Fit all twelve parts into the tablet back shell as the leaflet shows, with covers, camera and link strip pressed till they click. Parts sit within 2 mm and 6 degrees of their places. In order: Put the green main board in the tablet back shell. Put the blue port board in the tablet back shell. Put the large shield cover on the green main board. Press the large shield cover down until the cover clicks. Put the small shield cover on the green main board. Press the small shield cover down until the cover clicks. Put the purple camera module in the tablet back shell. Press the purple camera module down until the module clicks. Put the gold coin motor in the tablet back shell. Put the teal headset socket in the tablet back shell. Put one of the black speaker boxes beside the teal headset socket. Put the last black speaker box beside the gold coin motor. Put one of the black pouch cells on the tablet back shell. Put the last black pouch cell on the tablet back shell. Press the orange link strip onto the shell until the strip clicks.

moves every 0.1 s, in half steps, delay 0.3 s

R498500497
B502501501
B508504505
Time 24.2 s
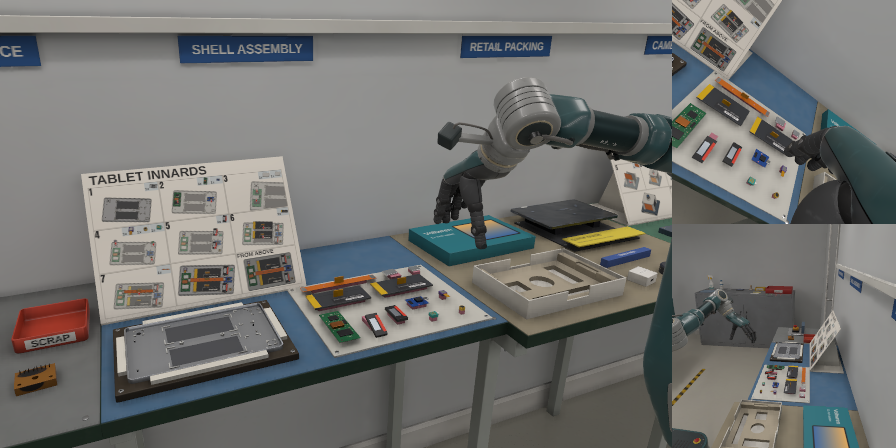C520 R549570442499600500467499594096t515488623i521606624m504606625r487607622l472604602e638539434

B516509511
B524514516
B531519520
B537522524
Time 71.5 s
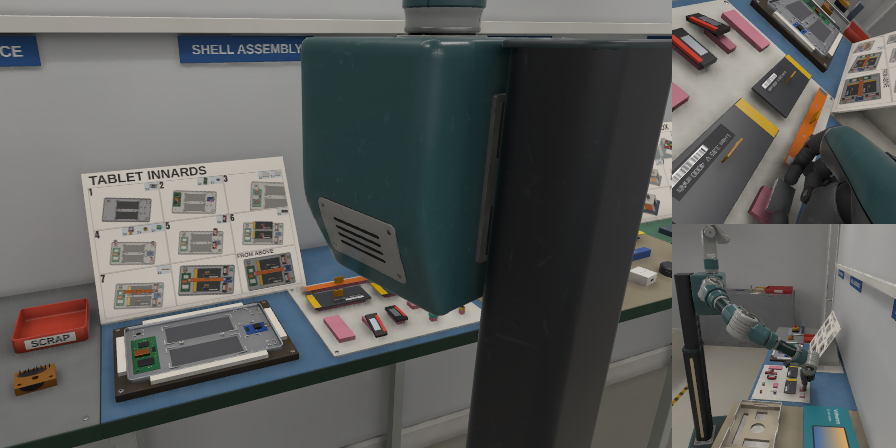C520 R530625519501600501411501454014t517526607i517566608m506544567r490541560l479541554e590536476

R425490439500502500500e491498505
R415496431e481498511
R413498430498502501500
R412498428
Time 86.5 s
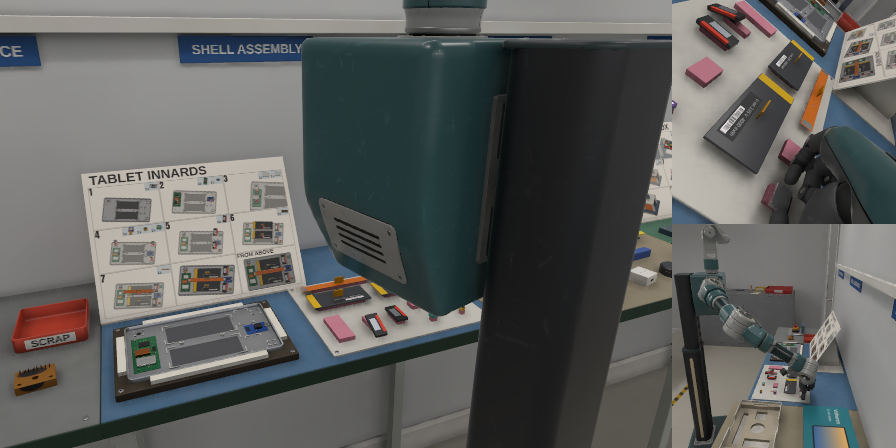C520 R545627524499600500409499459012t517527607i517566608m506543574r490541566l479539560e593535474

Rt500500498i500498498m500500499r500500499l500500499
R501500497t500501498i500497498m500500497r500500497l500500497
Rt500503499i500496499l501500497
Rm500500497r500500497
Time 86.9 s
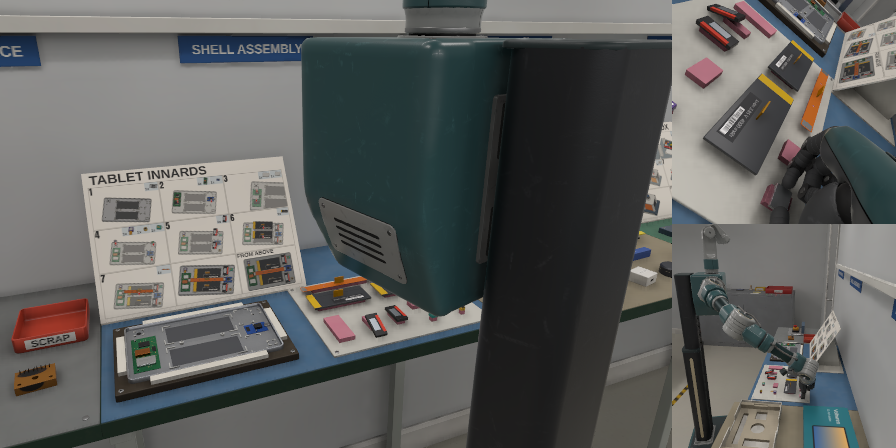C520 R545627524499600500409499459008t517529607i518562609m506543574r490541566l479539560e593535474

Rt500503499m500500497r500500497l501501498
Ri501496498m500500497l500500498
Rm500500497r499500497l500500498
R498498497
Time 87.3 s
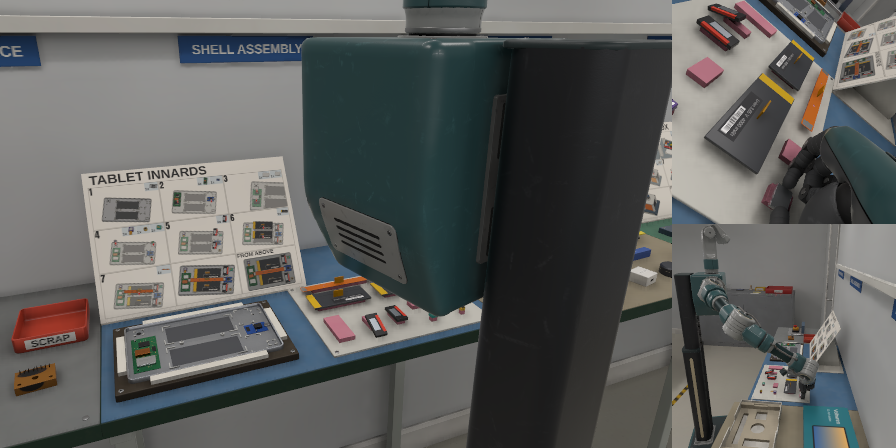C520 R545627524499600500409499459008t517529607i518562608m506543571r491540563l479539557e593535474

R498490497
R498480497m500501499r500501499l500501499e500488504
R491464491
R477456483
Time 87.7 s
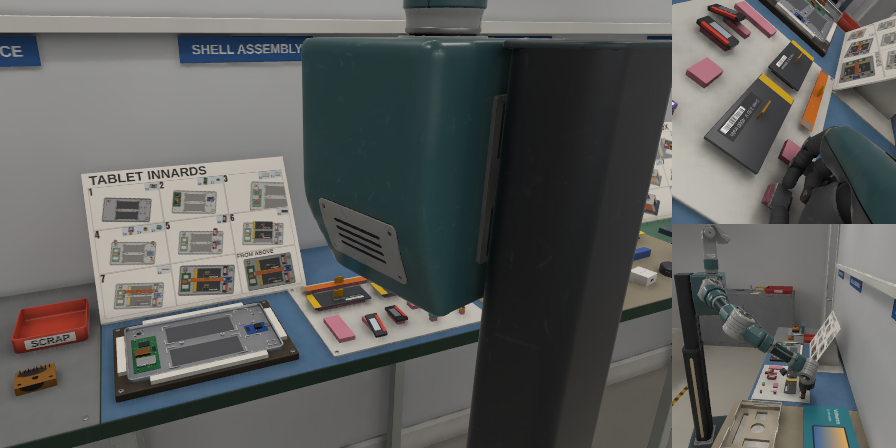C520 R545627524499600500409499459008t518530607i518562608m506544567r490540560l479539554e593535474

R452466467
R428482453
R410494442
R404496439e483496510
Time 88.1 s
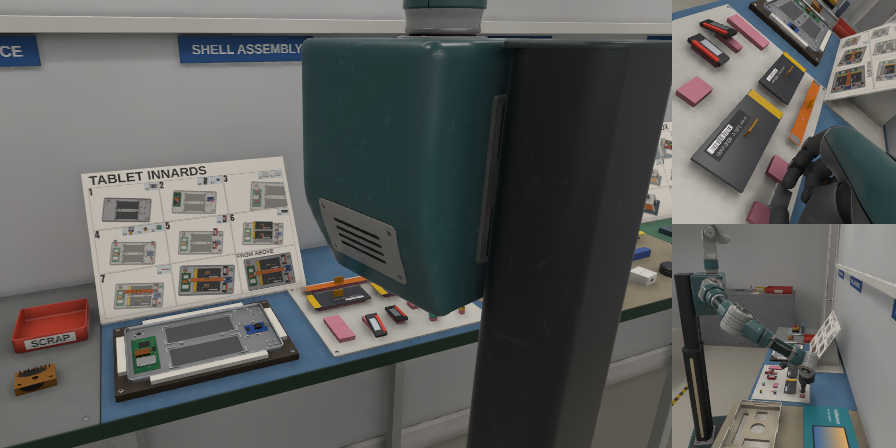C520 R542620522499600500409500459009t518530607i518562608m506544566r490541559l478540554e596531474

R402498440e472498516
R404498439e469504515
R403500437e465508515
R403498437e456502520
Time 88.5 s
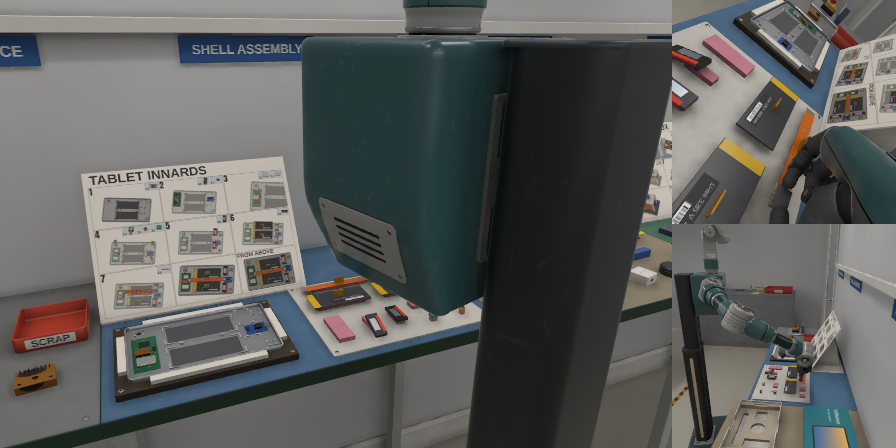C520 R522619510500600500409500459009t518530607i518562608m506544566r490541559l478540554e595529475

R404498439
R404498439
R404498439
R404498439e430500518
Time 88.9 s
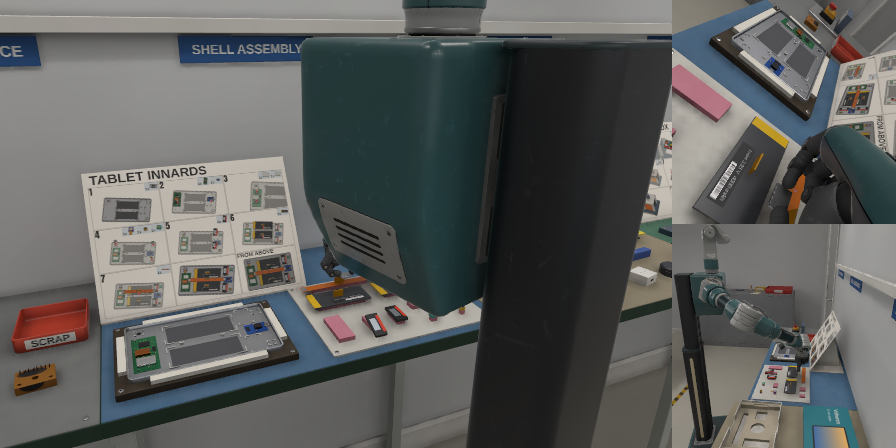C520 R501619498500600500409500459009t518530607i518562608m506544566r490541559l478540554e587530479

R403498437e425494517
R404498439501500502500e418498514
R404498439e414500509
R404498439e411500504
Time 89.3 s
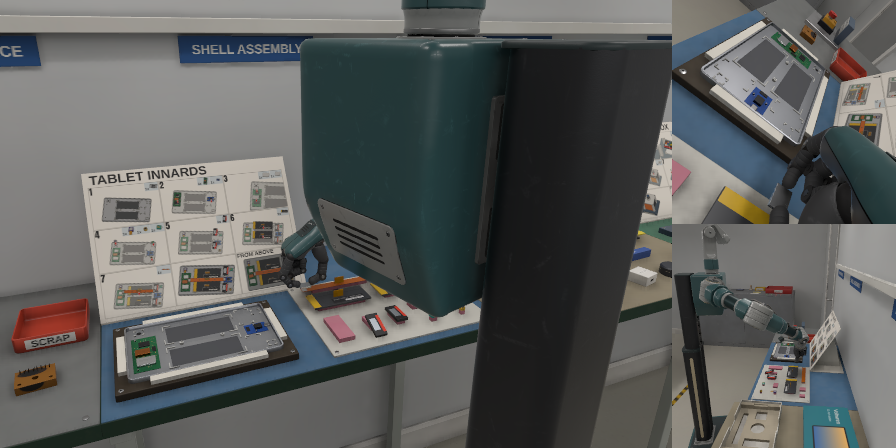C520 R481619485500600500409500459009t518530607i518562608m506544566r490541559l478540554e573530483

R404498439e403496499
R404498439e402496493
R406498438e403500486
R406498438e406502479
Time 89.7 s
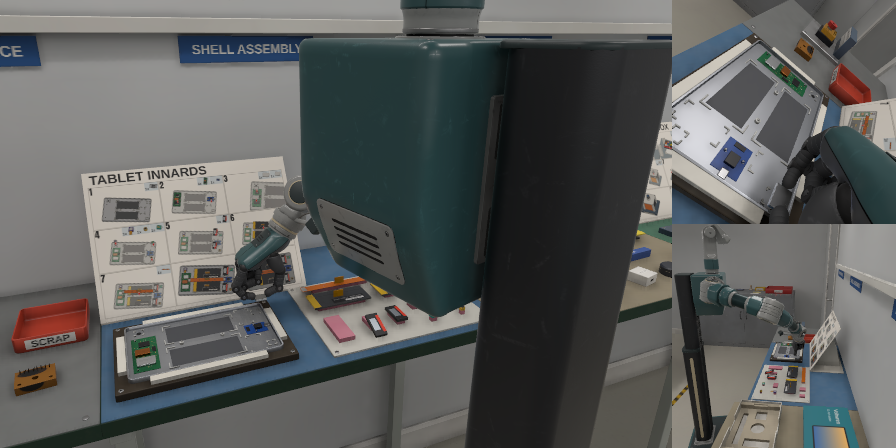C520 R460619472499600500409499459009t518530607i518562608m506544566r490541559l478540554e554529485

R404498439501500502500e402502472
R404500439e403506465
R408498442
R417500446
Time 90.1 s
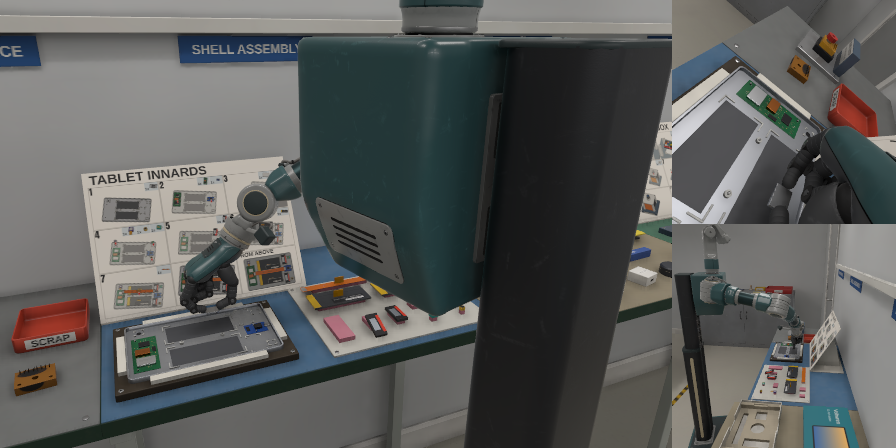C520 R439619459499600500409499459009t518530607i518562608m506544566r490541559l478540554e532528482

R432508456
R449516467501500502500
R472522479
R491520491
